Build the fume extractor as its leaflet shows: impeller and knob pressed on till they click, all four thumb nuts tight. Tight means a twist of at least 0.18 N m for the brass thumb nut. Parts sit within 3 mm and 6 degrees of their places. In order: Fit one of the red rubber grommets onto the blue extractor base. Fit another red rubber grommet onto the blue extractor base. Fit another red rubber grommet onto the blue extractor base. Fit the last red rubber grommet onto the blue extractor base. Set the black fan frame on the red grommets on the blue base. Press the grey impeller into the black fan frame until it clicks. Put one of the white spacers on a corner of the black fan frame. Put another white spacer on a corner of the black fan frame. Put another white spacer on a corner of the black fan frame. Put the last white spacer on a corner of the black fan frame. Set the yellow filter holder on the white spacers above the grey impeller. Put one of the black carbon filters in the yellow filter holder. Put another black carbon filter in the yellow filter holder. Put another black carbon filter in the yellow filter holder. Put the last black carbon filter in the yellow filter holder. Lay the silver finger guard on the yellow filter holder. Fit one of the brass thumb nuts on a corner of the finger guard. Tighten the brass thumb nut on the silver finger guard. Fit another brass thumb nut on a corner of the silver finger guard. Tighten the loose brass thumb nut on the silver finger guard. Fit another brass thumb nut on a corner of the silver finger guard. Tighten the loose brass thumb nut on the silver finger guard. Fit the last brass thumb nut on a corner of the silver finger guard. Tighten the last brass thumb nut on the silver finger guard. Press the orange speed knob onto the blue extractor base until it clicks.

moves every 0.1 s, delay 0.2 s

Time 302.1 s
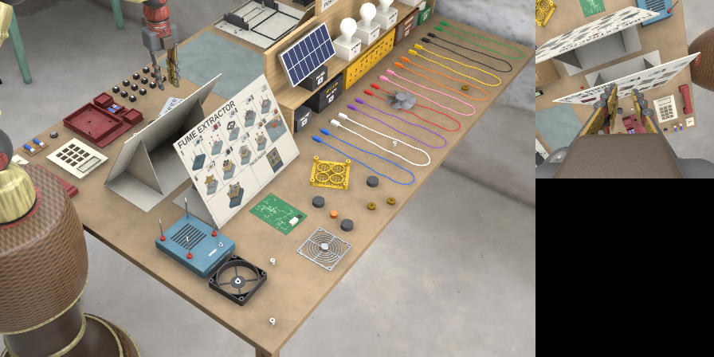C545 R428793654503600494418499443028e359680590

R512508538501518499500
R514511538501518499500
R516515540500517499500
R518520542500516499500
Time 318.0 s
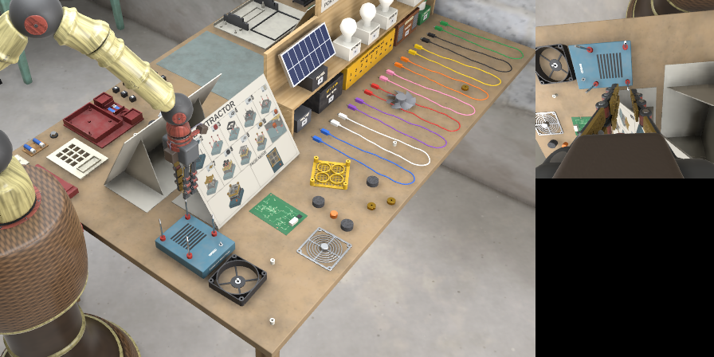C545 R444836585499600498421500561023e378689569

R514499479500481500540
R514500480500481500540
R514500480500481499540
R514500480500481499540
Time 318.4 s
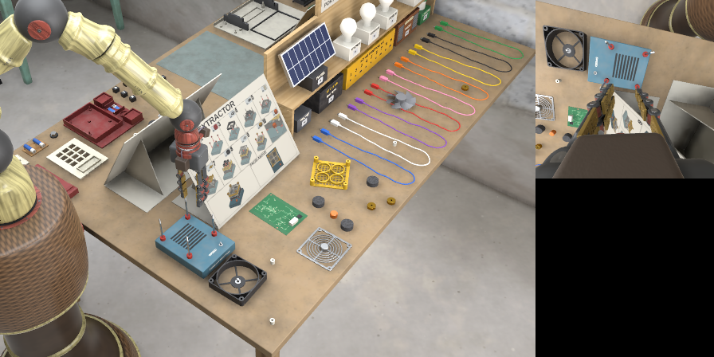C545 R450835578499600499408499540043e381690566

R514500480500481499540
R514500480500481500540
R514500480500482500540
R513501480500482499540
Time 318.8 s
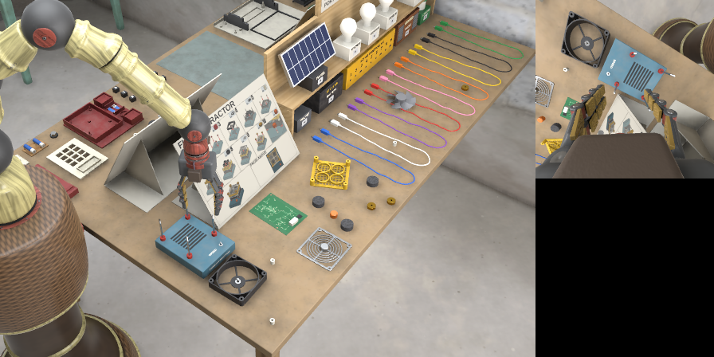C545 R457836570499600499401499512079e385692562

R513501481499481499500
R512502481499481499500
R512504482500481500500
R513507481500482500500
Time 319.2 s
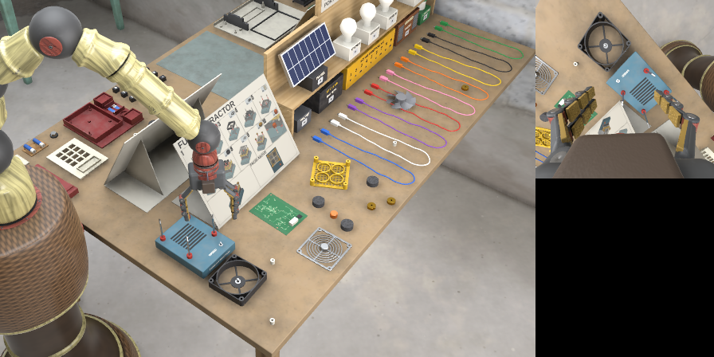C545 R464837561500600499401500484114e389694558

R514510481500482499500
R514515479500482499500
R514518478500481500500
R514523479500481500500
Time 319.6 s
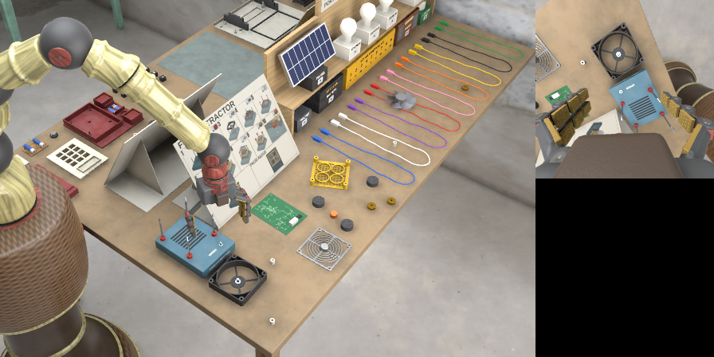C545 R471841551500600500412500453132e395699554

R514525480500482499500
R512526481500483499500
R511524484500484499500
R507521490499490499500
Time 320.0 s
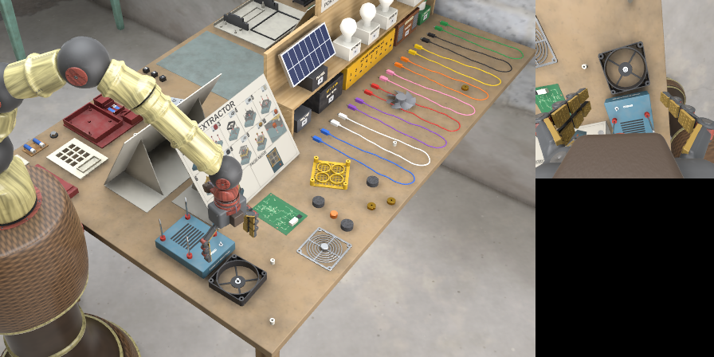C545 R478851542499600500428500430132e404708549

R503517495499496499500
R499510499
R499502500500500499500
hold
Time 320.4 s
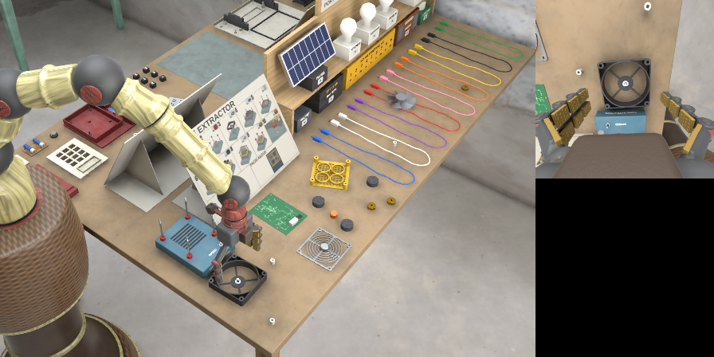C545 R482862537499600500441500419132e410716546

hold
hold
R499498500
R499503499500499500500
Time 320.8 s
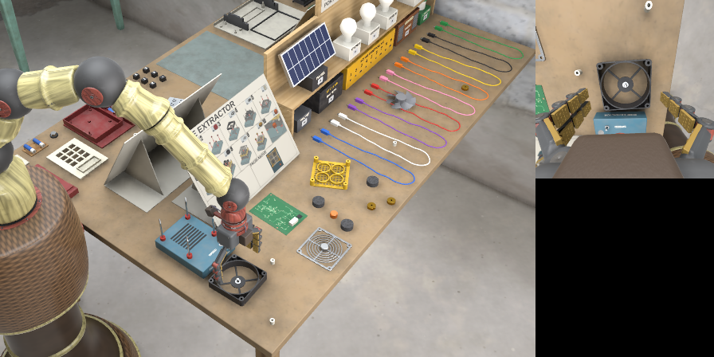C545 R482863537500600500441500419132e411716546

R500512497500498500500
R500520497500498500500
R499525499
R498522500
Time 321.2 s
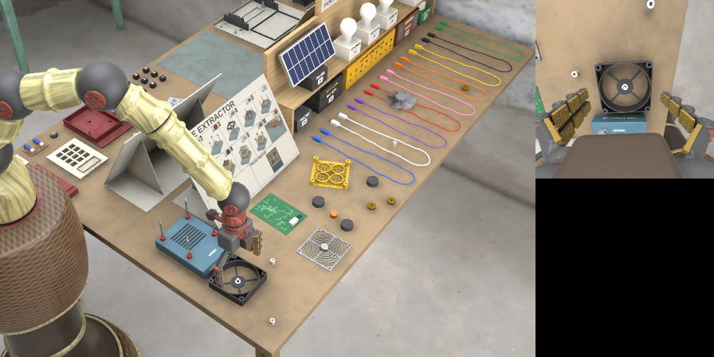C545 R482865536500600500442500419132e412718545

R498515500
R498506500
R498501500
hold
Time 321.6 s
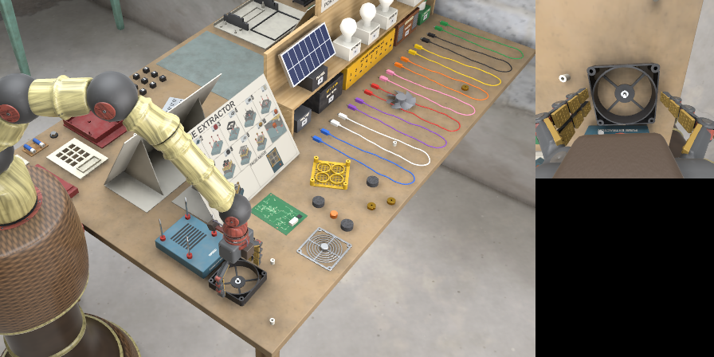C545 R482876536499600500443500418132e416725545

hold
R499498501500500500475
hold
R499498500
hold
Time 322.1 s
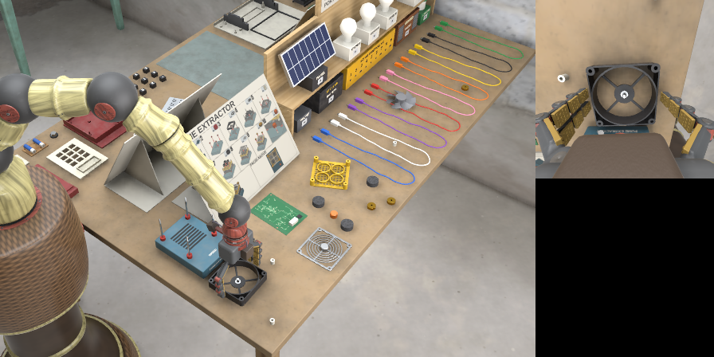C545 R482876536500600500443500418132e416725545

hold
hold
hold
hold
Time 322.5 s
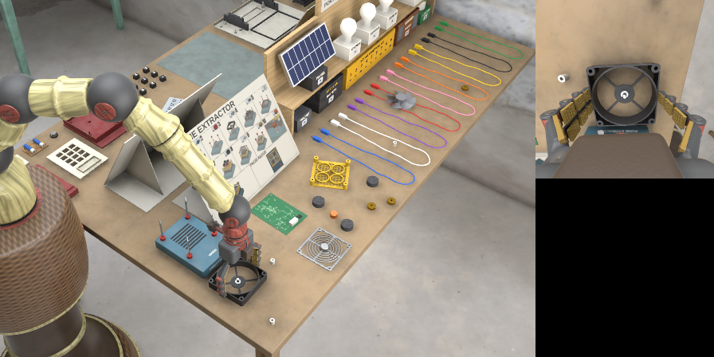C545 R482876536500600500443500418120e416725544

hold
hold
hold
hold
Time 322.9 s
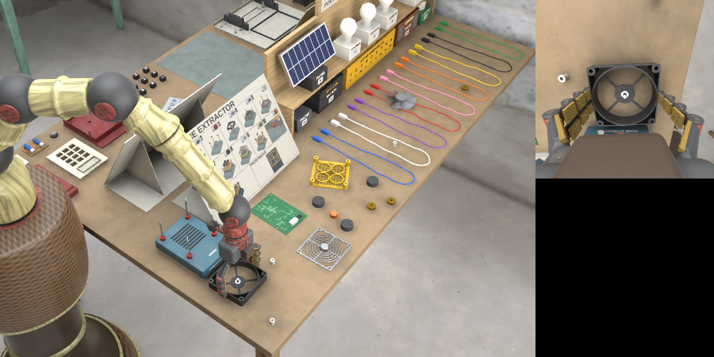C545 R482876536500600500443500418119e416725545

R499489500
R499477500
R499461501
R497452502500499500500
R494450505500494500500
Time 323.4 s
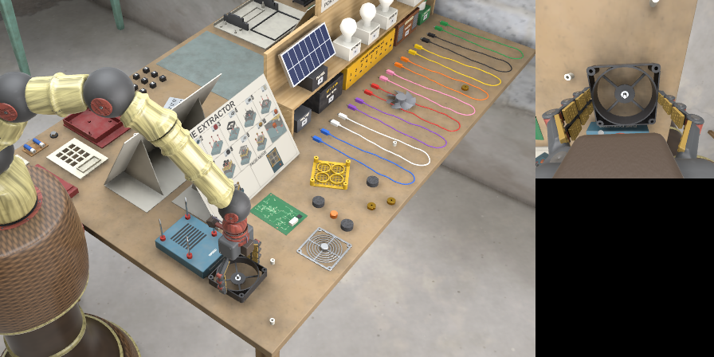C545 R482870536500600500443500418119e414722545

R489454510500488501500
R486458515500484501500
R484462517500482500500
R483471517500481501500
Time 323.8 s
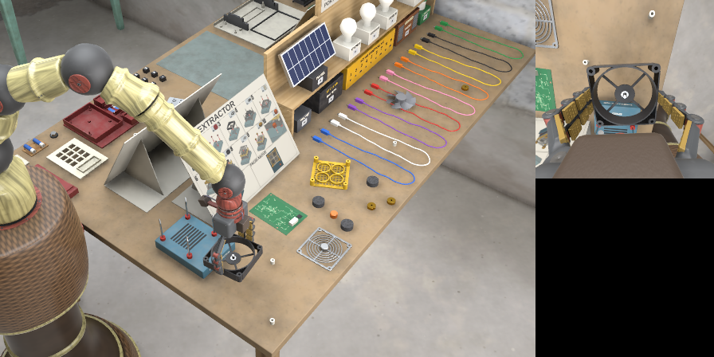C545 R479850539501600500453500412119e405709547

R483479517500480501500
R485486516500480501500
R485489515500481500500
R484492515500481500500
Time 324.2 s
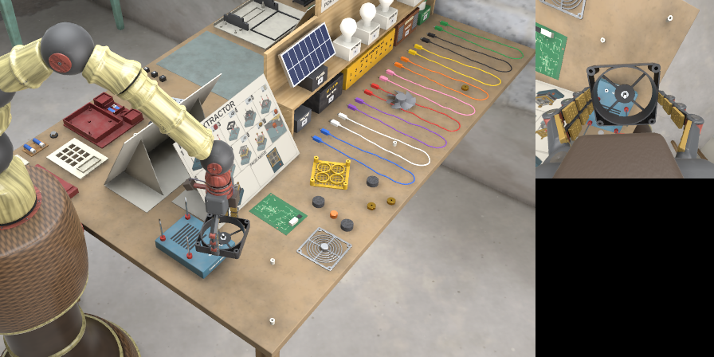C545 R472839546500600500481500402119e396699551

R483493516500481500500
R484493516500481501500
R484493516501481501500
R484493516501481500500
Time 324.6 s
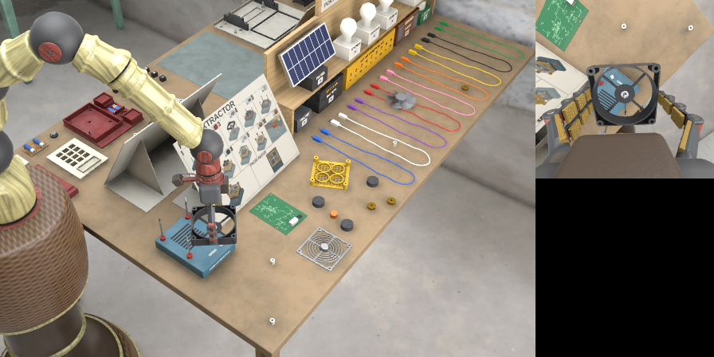C545 R466836553501600499510499401119e390695555

R484493516500482500500
R483493516500482500500
R483494516500481500500
R483494516500481501500
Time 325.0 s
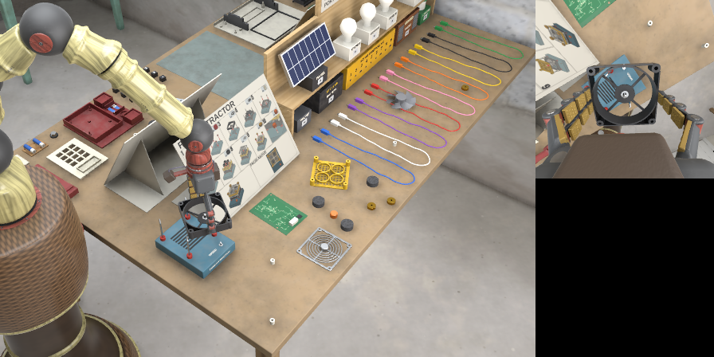C545 R459834560500600500538499407119e385691558

R484494516500481501500
R485495515501481500500
R485496514501482500500
R487499512500484500500
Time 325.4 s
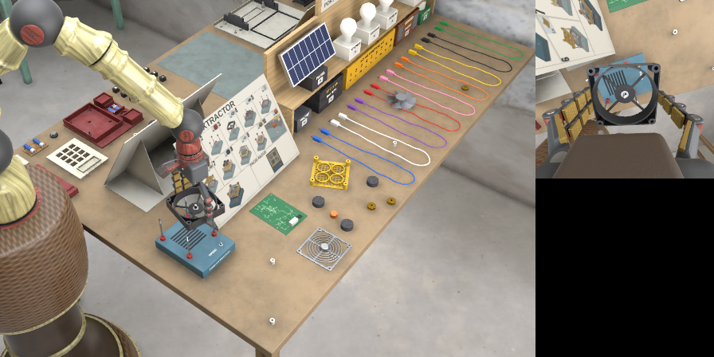C545 R453833567500600499563500423119e380689561

R490504510500487500500
R493510507500493500500
R495513504501498500500
R497509501
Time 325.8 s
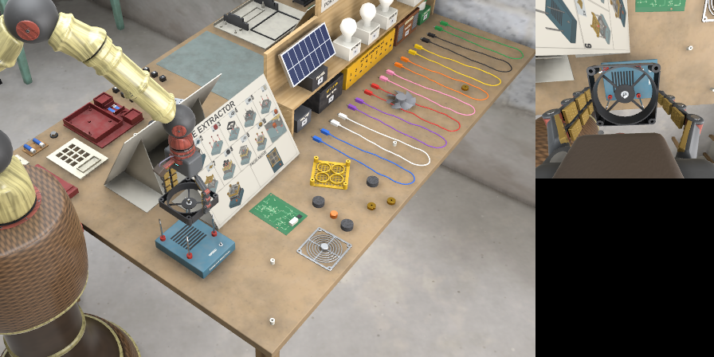C545 R448834572500600500579500438119e377687563

R498502500
hold
hold
hold
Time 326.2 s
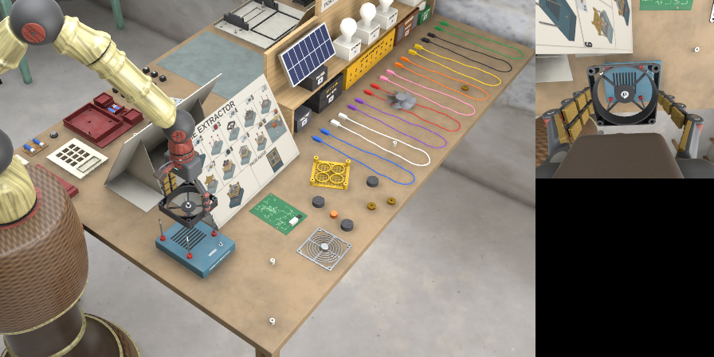C545 R447838572500600500579500439119e379689563

hold
R497504497
R494509494
R493512493
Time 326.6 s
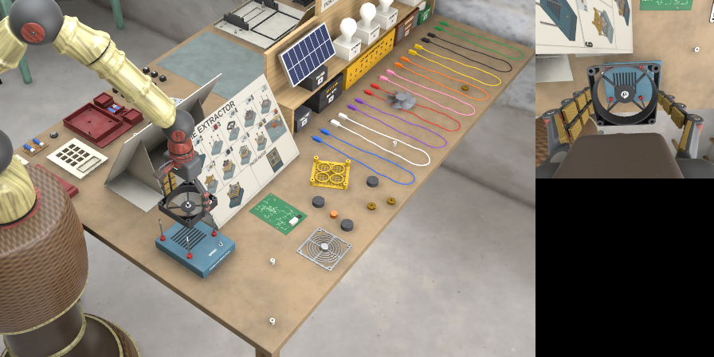C545 R447838572500600500579500439119e379689563

R495510494
R496509497
R498507499499499500500
R499505500
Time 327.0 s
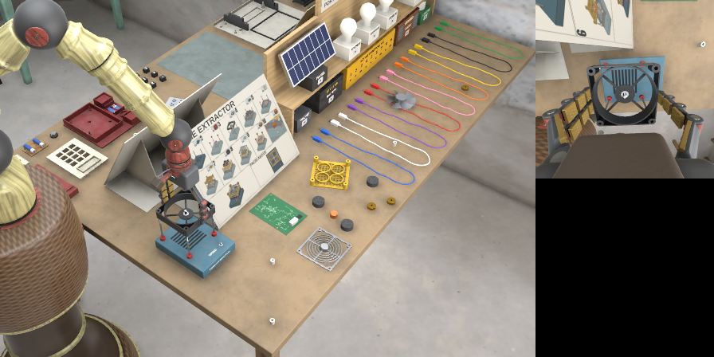C545 R445843569500600501579500439119e381691563

R499504501
hold
hold
hold
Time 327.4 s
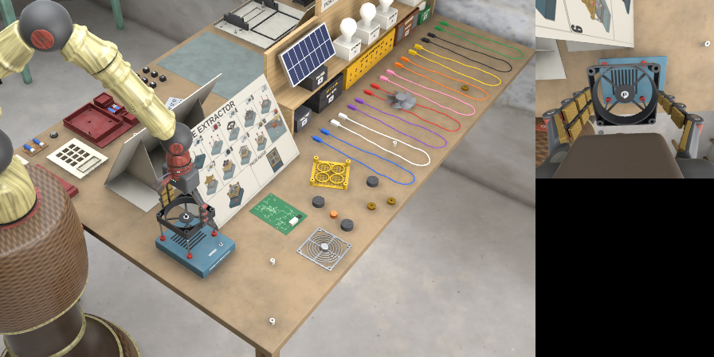C545 R445846570500600500580500440119e383693563

hold
R499506500
R499513500
R499518500
R499518500
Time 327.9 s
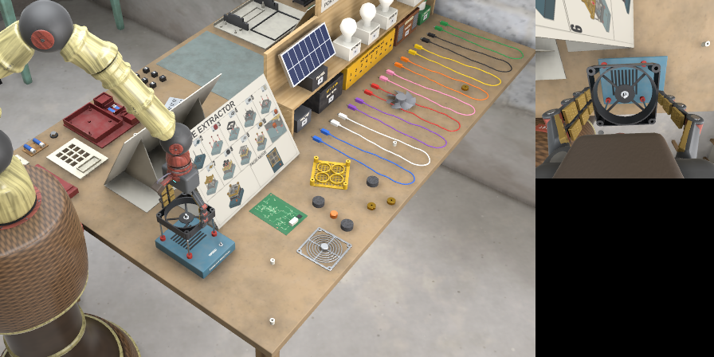C545 R445847570500600500580500440119e384693563

R498519500
R499518500
R499517500
R499515500
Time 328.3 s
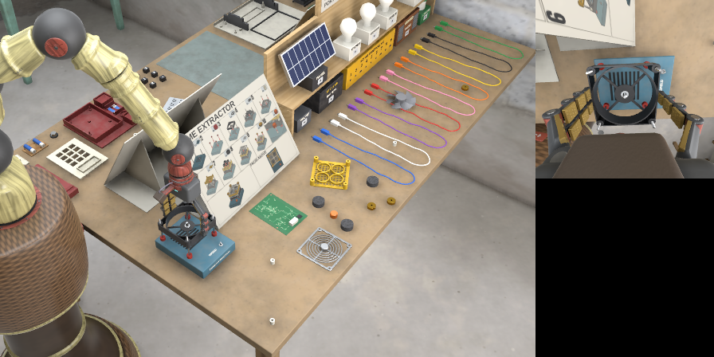C545 R445855570500600500580500439119e390698563

R498510500
R498505500
R499501500
hold
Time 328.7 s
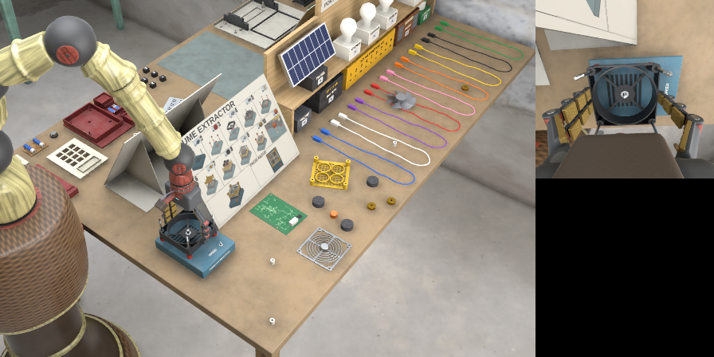C545 R445863569500600500580500439119e394703564

hold
R499498500500500500513
hold
hold
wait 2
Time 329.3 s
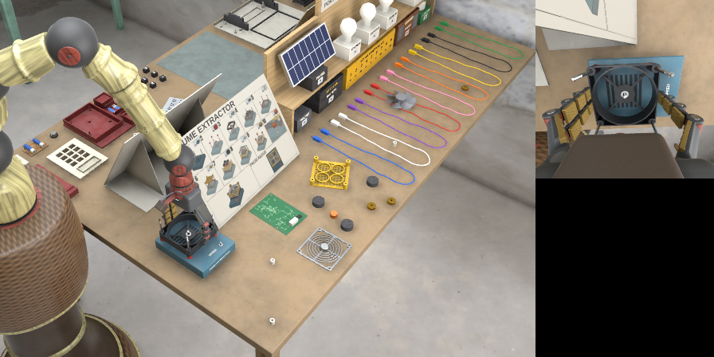C545 R445864569500600500580500439119e395704564

hold
R498499500
hold
hold
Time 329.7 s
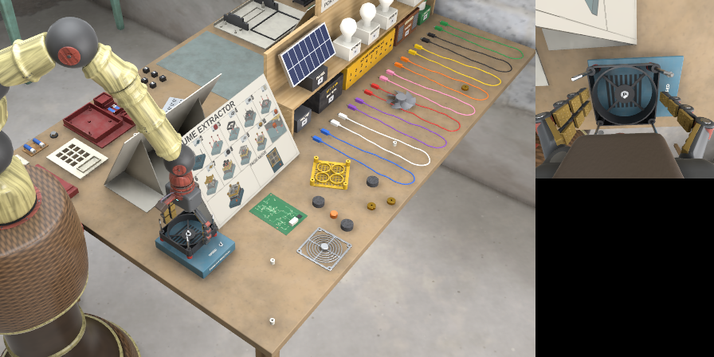C545 R445864569500600500580500439132e394704564

hold
R499491500
R499482500
R499472500
R498466501
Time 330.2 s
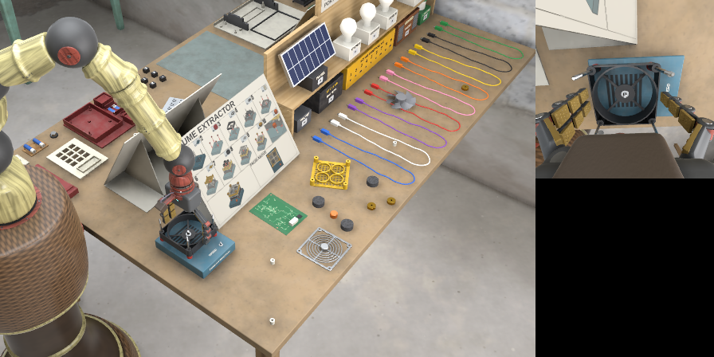C545 R445864569500600500580500439132e394703564

R499463501
R499464500
R499471500
R499479500
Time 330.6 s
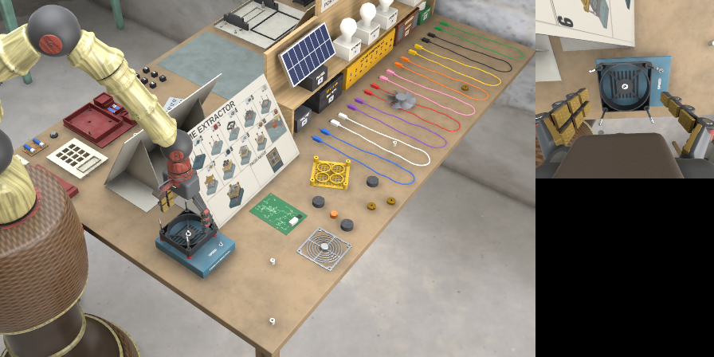C545 R445852569500600500580500439132e385695563

R499489500
R499496500
R499499500
hold
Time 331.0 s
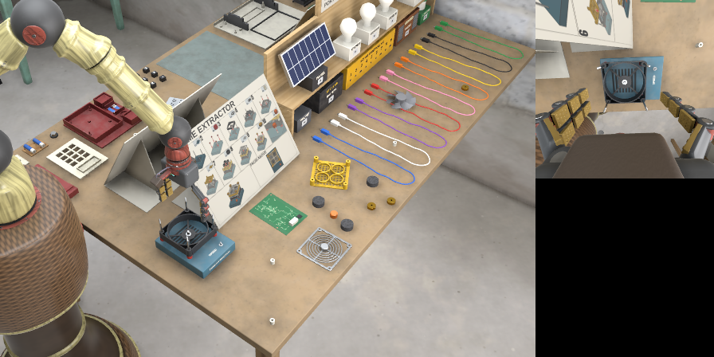C545 R445841569500600500580500439132e380690563

hold
B500497501
B501493502
B501488503
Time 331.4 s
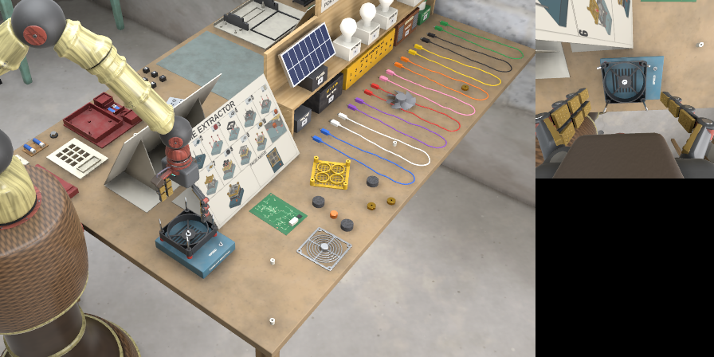C545 R445841569500600500580500439132e380690563

B500482504
B500476505
B501472506
B502467507
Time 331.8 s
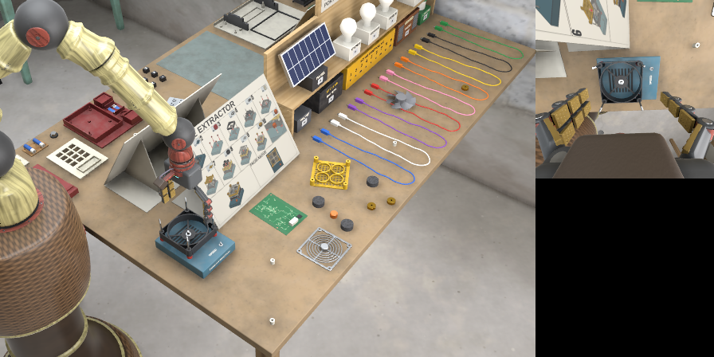C545 R448841567500600499580500440132e383690559

B502462508
B501458509
B501454510
B502450511
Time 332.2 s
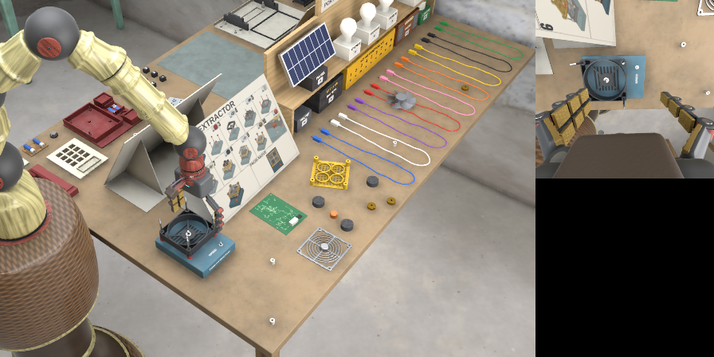C545 R455841560500600499581500442132e392690549

B502446512
B502443513
B503440513
B503438513
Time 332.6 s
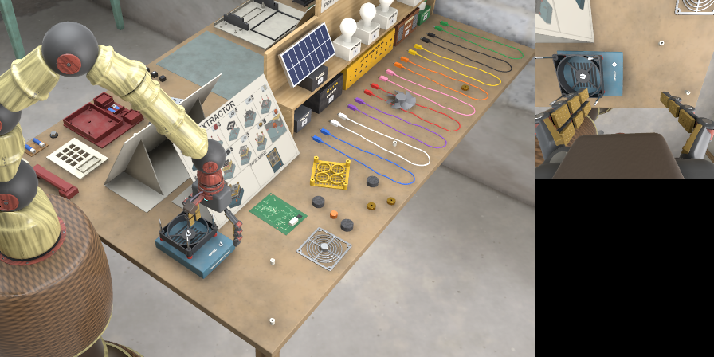C545 R467841548500600500583500444132e405690535

B502436514
B502434515
B503433515
B503432515
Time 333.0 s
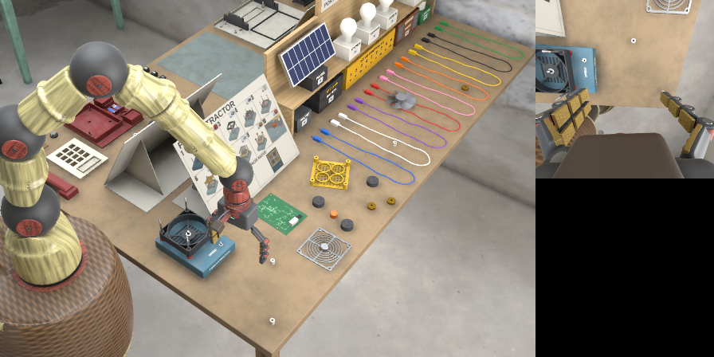C545 R486841531500600500585500448132e422690517

B503431515
B503431515
B503432515
B503433514
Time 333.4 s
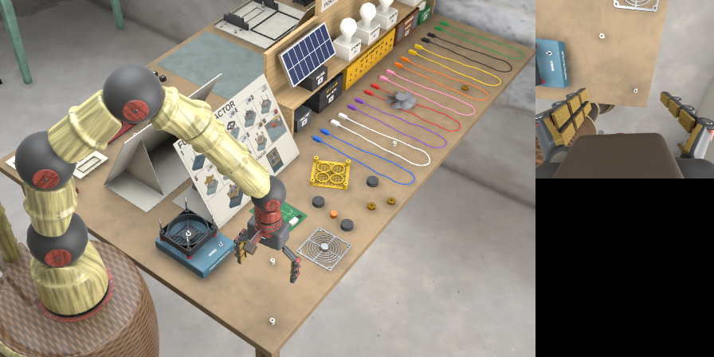C545 R505841515500600500588500452132e442690499

B503434514
B502435514
B502437514
B503440513
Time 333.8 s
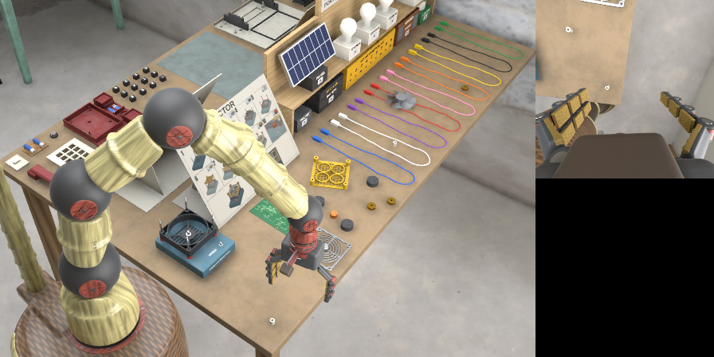C545 R525841500500600500590500456132e463690481

B503443513
B502446512
B502450511
B502453510
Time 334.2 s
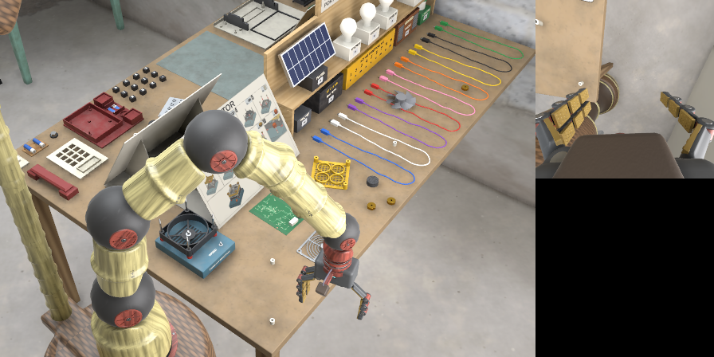C545 R542841489500600500591500459132e482690466

B501457509
B501462508
B501467508
B501471507
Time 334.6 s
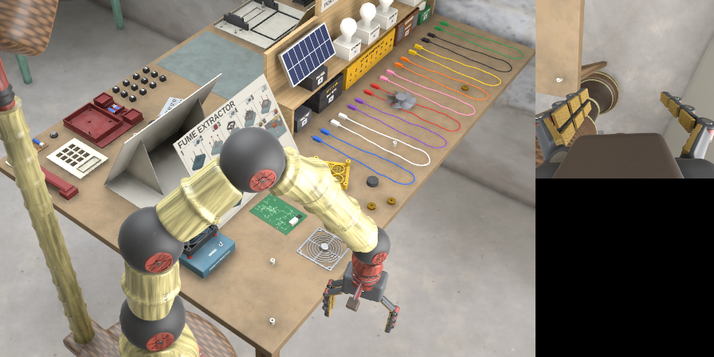C545 R558841479500600500593500462132e497690455

B501476505
B501481504
B500486503
B500492502
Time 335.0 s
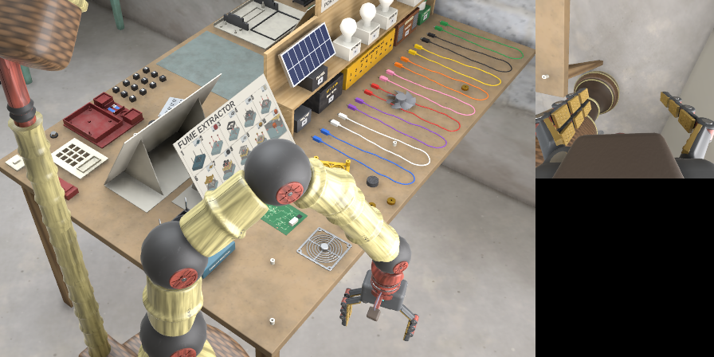C545 R568841473500600500593500464132e507690448

hold
B500498504
B500494510
B500490517
